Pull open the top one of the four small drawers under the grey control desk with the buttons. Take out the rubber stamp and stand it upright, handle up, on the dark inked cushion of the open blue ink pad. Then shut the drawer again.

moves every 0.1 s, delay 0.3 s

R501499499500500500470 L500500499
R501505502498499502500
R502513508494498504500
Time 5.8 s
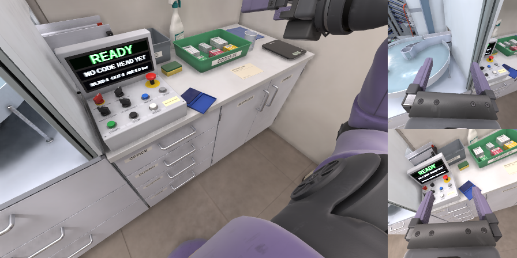C550 R531520332452529583587524542068e580555291 L412503269470508595594516528068e413546196

R502521514489497506500 L501499498
R503527517486496508500
R503531518485496510500
R501534517485497510500
R497538514484499510500
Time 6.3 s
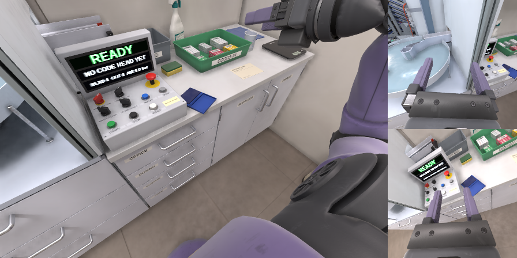C550 R532530339444537574581541541038e578562289 L412503269470508595595516528068e413546196

R494542511484501510500
R490545507484503509500
R485548502484504508500
R483550499484505508500
R482551497485506508500e483523484
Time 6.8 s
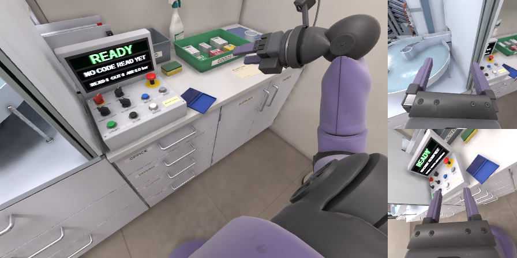C550 R528553346436546561571566524038e573573283 L412503269470508595594516528068e413546196

R481551497485507507500e480521484
R480550497484507507500e481518485
R481550496485507507500e481516486
R481550497485507507500e480514488
R481550497485506508500e479512490
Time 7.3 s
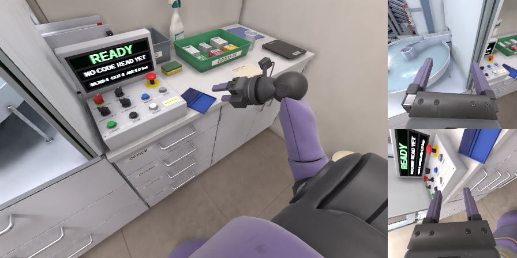C550 R519579345436553555562578498038e564584274 L412503269470508595594516529068e413546196

R481550497485506508500e478510492
R481551497484507507500e477509495
R481550497484507507500e477507498
R481547499486506507500e478504502
R481543501488505506500e478502507
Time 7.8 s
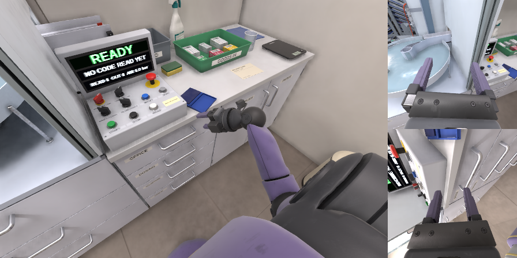C550 R508608344434558547548581467038e552591268 L412503269470508595594516529068e413546196

R481536504492504504500
R480527508496503501500
R482520510498501500500
R485514510
R490508507
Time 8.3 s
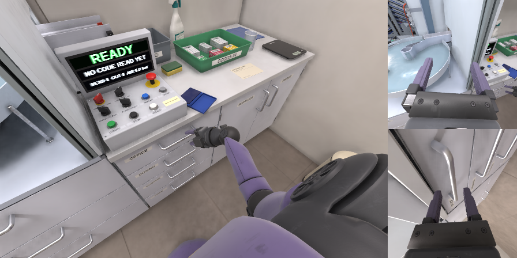C550 R496630346432560541537577448038e541592272 L412503269470508595594516529068e413546196

R497502503
hold
R502498500501500500462
hold
R501499500
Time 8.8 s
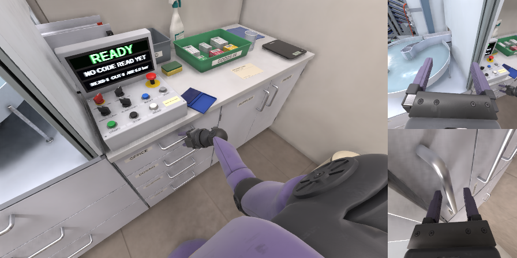C550 R491635348432561540537577448038e537590277 L412503269470508595594516529068e413546196

hold
hold
hold
hold
hold
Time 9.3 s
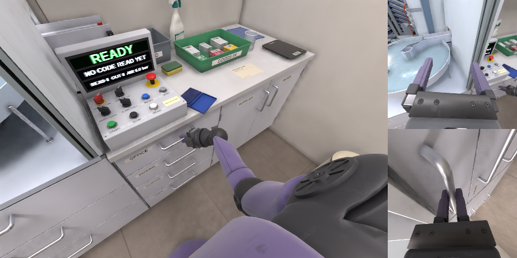C550 R491634349431560541537577449012e537590277 L412503269470508595595516529068e413546196

R509501489
R517501477
R524501467499500500500
R527501463e517505466
R528501462e516502465
R528501463
R527502463
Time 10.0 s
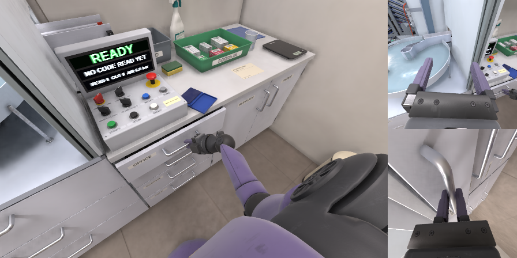C551 R499634338432560541537577449012e545593262 L412503268470508595595516528068e413546196

R528502463
R528502462
R528502462e512489467
R528502463e509488469
R526502465
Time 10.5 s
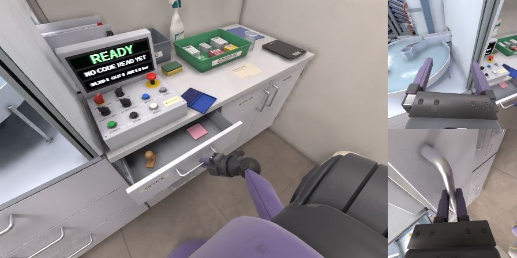C550 R514634317432560541537577449012e556590242 L412503269470508595595516528068e413546196

R521502473
R515502481
R508502491
R504502497
hold
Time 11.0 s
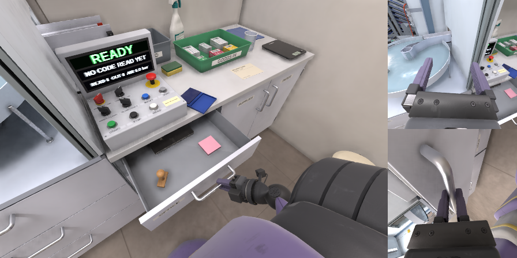C550 R526634300431560541537577449012e560583228 L412503269470507595594516529068e413546197

hold
hold
R502501500 L502502500
Re500505498 L502507501e500506496
Re501509497 L501511501e499509495
Re503511496 L501514500e499512496
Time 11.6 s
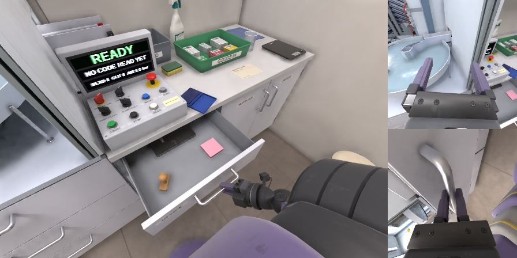C550 R527634299431560541537577449012e560583228 L412504269470508595595516529068e413546197

Re503512497 L502515499e499514497
Re503512497 L502515499e499515497
Re503511498 L502514499e499513497
R501502501e502509499 L502511500e499511498
Re501507500 L502507499e500507498
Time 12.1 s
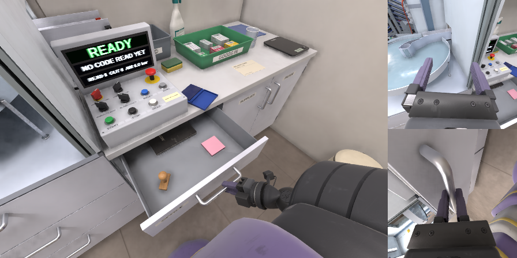C550 R528625297432561541537577448012e563580224 L412503268470508595594516529068e414545193

Le500503498
hold
hold
R501502501500500500526 L502500501
hold
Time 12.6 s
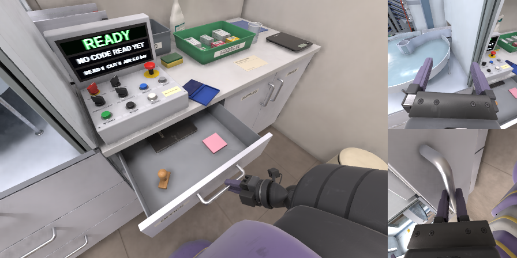C550 R529621296432561541537577448012e564579223 L413503267470507595594516529068e414543191

hold
hold
hold
hold
R502499499500500500518
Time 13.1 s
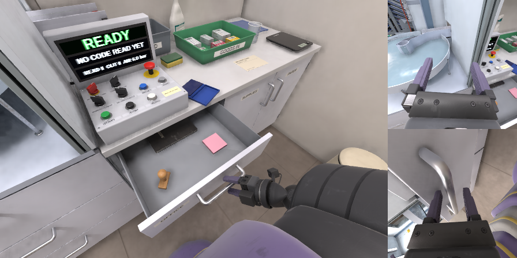C550 R529622296432561541537577448038e564579223 L413503267470508595594516529068e414543191

R509491495
R517482493499499498500
R512479501496495494500
R503480513493491489500
R498481519492489487500
R498480520493490487500
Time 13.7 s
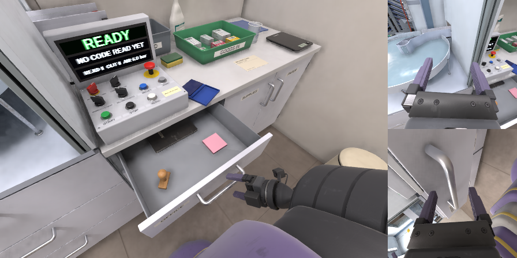C550 R533617295433563539540575447056e569575223 L413503267470508595594516529068e414544191

R497480519493490487500
R496481518493489487500
R495482517494489486500
R493483516496488486500
R489486513499487487500
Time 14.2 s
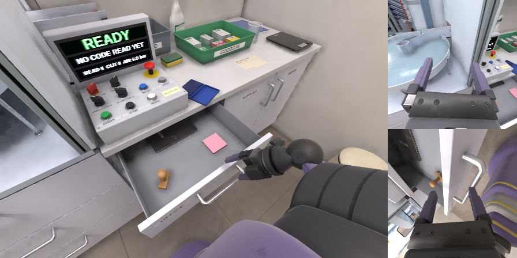C550 R531606304446582516567554449056e582575250 L413503267470508595595516528068e414544191

R485490510502487488500e495487546
R481496505505487490500
R478500501508486492500
R476504497511486494500
R474508494512486496500
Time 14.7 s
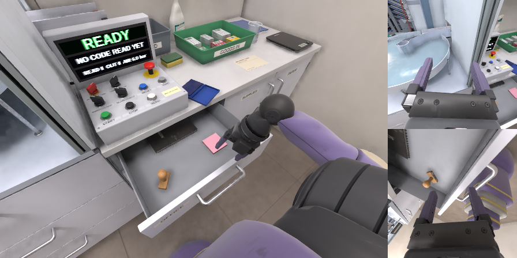C550 R524599312469595503590531468056e582567277 L413503267470508595594516529068e414543190

R473511492513487498500
R472512490514487499500
R471512489514486499500
R470512489514486499500
R470511489514487499500
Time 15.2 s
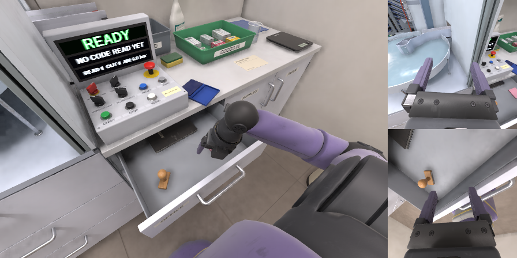C550 R512603310476596517597525495056e575569285 L413503267470508595594516529068e414543190

R471511489514487499500e475522494
R471511489514486499500
R470511488514486499500
R470511488513487499500
R472510489513487499500
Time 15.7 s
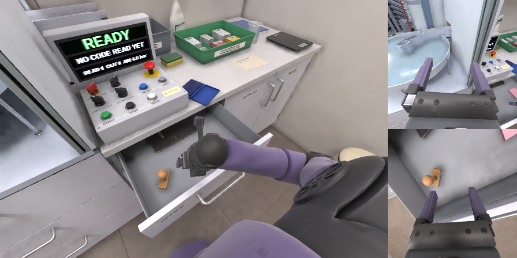C550 R497610306474590535595518525056e563580284 L413503267470508595594516529068e414543190

R478508491510490499500
R484505493507493500500
R491502495504495501500
hold
hold
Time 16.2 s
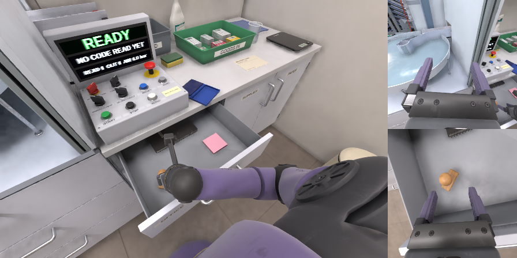C550 R482616301468581549588506548056e553585282 L413503267470508595594516529068e414543191

hold
hold
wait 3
R498508504
R495516509
R493520512
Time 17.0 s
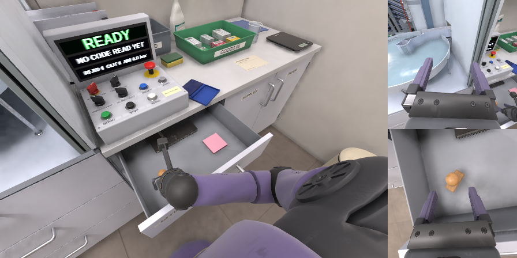C550 R481616300466580550587506550056e553586281 L413503267470508595595516529068e414543191

R493521512
R494517510
R495512508
R498506504
hold
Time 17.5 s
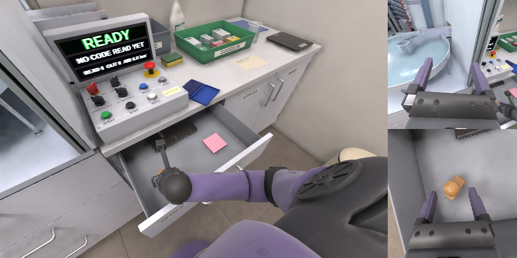C550 R478626306466580550587506550056e550586282 L413503267470508595595516529068e414543191

hold
R501500500500500500460
R501500500500500500460
R501499499500500500460
R501499499500500500460
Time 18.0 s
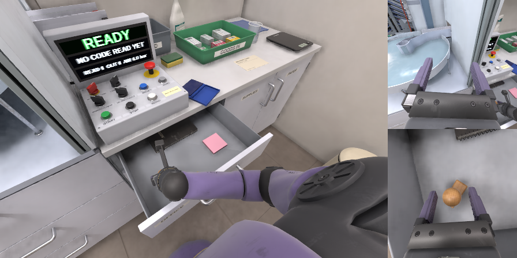C550 R477628308466580550587506550056e549586282 L413503267470508595594516529068e414543191

R501500500500500500469
hold
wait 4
R501487500
R502472500
R506461502500500499500
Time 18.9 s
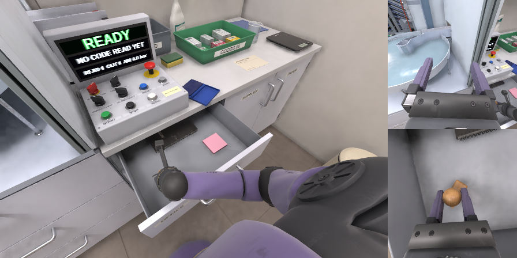C550 R477628308466580550587506550029e549586282 L413503267470508595595516529068e414543191

R513456506499500496500e501491513
R526462512498499492500
R538471517497498489500
R544477520497498487500
R546479521497498486500
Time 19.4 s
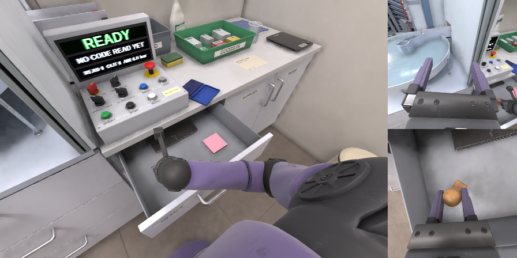C550 R483609310471583548586501550029e552582288 L413503267470508595595516528068e414544191

R546479520497498486500
R546479521497498486500
R545479523497499486500e522473507
R543479526497500488500
R537478531498501490500
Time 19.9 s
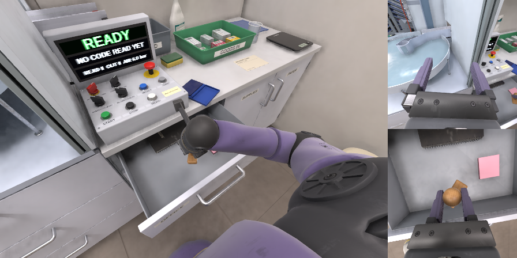C550 R504599320489590542583485554029e566566296 L413503267470508595595516528068e414544190

R531477537500503493500
R520479542501505497500
R508481546503507501500
R495484548505509506500e476501515
R485487548506510509500
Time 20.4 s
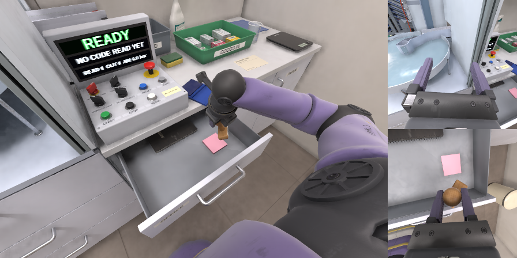C550 R524587337506592538580473553029e571554299 L413503267470508595595516528068e414543190

R478489546507510512500
R474490543508510513500
R472491542508511513500
R471492542508511514500
R472492540508510513500
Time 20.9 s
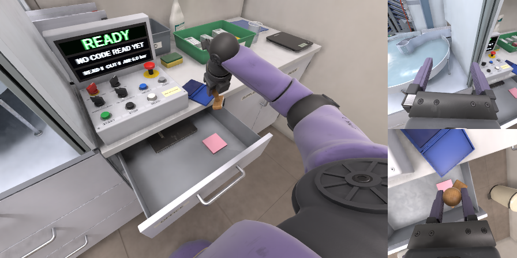C551 R518581363499590544591483537029e556556306 L413503266470508595594516529068e414543190

R474492538507509512500
R480493529506508510500
R487494518505506507500
R494496508
R498498501
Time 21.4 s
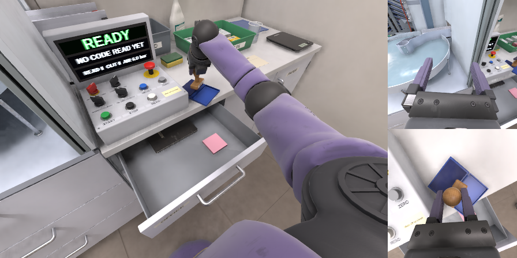C551 R502577387488582556599503516029e535549311 L414503266470508595594516529068e414543190

hold
hold
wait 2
R501499496
R501498495
hold
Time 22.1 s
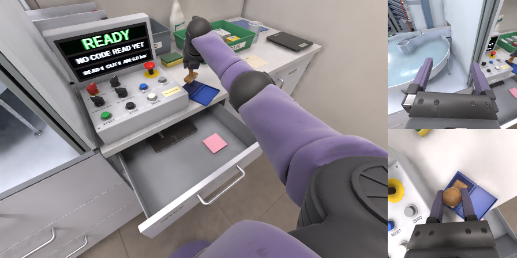C551 R501577390487580558599506514029e532548312 L414503266470508595594516529068e414543190

hold
hold
R501507498
R501514498
R500516498
R500515498
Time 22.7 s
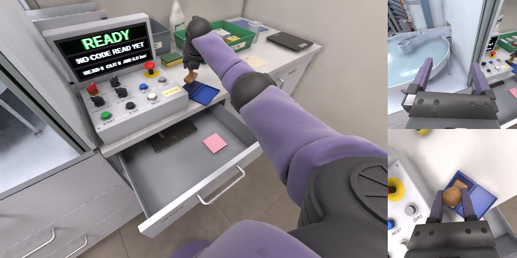C551 R500578389487580558599506514029e532549311 L414503266470508595594516529068e414543190

R501512498
R501508497500500500527
R501503497
hold
hold
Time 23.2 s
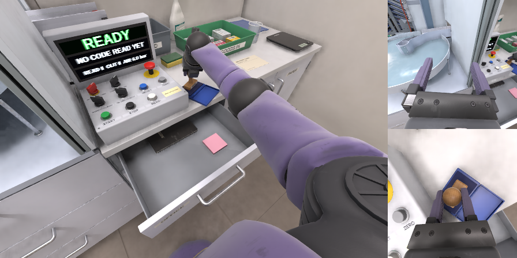C551 R500585389487580559599506514029e531551311 L414503266470508595594516529068e414543190

hold
hold
hold
hold
R503488489
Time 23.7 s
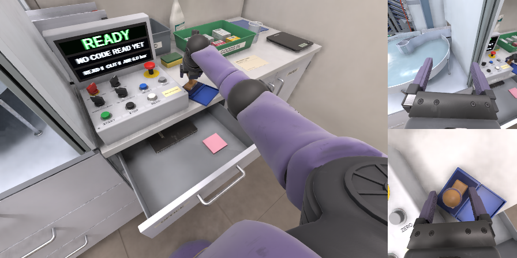C551 R500586389487580558599506514056e531551311 L414503266470508595594516529068e414543190

R507478480
R518482470496499501500
R528493463492498502500
R535505461490497502500
R538514461488497502500
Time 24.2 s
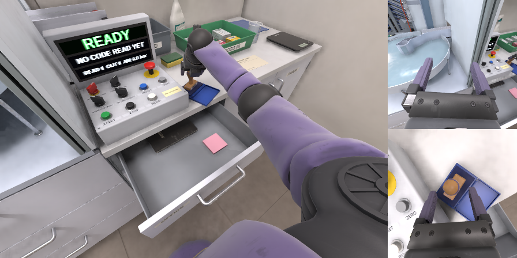C551 R504579382487581557599506514056e542555310 L414503266470508595595516528068e414543190

R539517461487497502500
R540517461487497502500
R540517461487496502500e540493479
R540517461486496502500e538488477
R538516461487497502500e532489476
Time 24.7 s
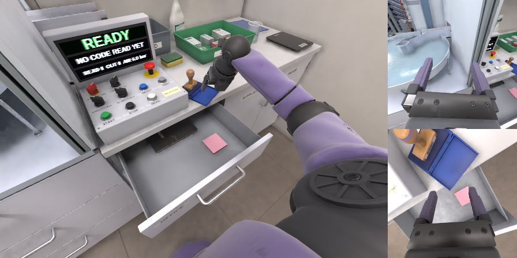C551 R523586361481590539597513518056e567557300 L413503266470508595595516528068e414544190

R535515461488497502500e524500473
R533516458489498502500e517516468
R530518455490501503500
R525518452491504505500
R518518450493506506500
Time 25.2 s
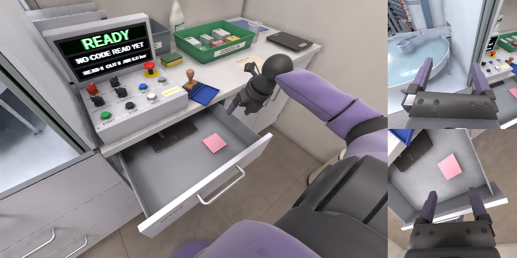C550 R543595340475595517596522520056e583557284 L413503267470508595595516528068e414543190

R510519449496508507500
R504518448498511507500
R497517448499513508500
R492517448500514509500
R491518449501515509500
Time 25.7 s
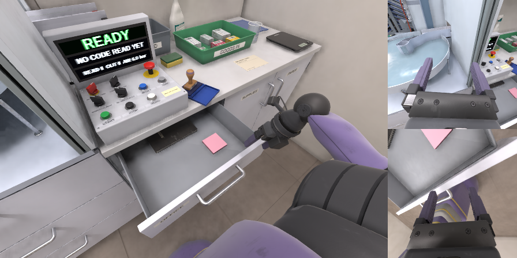C550 R550606311464592513593536502056e586570256 L413503267470508595594516529068e414543190

R490519452502515509500
R490527465501512507500e465502452
R491537480500508505500
R493535493500504503500
R497526501
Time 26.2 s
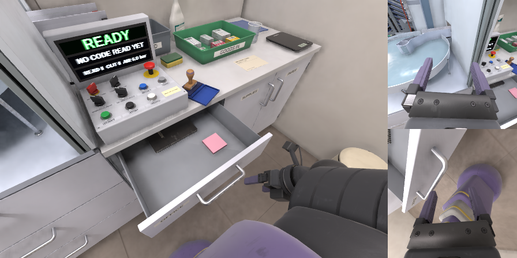C550 R545619289455586526585550481056e571572222 L413503267470508595594516529068e414543191

R500514502e501503505
Re503500503
hold
hold
hold
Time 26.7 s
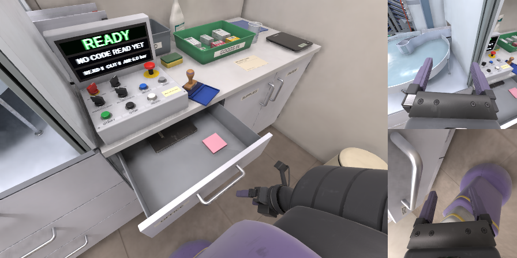C550 R543629288454585527583551479056e567575221 L413503267470508595595516529068e414543191

hold
hold
R501500502
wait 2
R499500501
R494500509e505504510
R487499518e508508520
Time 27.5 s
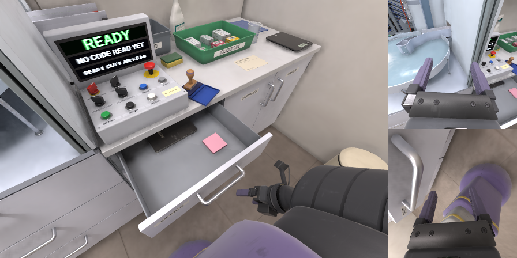C550 R543629289454585527583551479056e568575222 L413503267470508595595516529068e414543191

R480499527
R476500534
R471498541
R470497542e485522544
R470497542e480519544
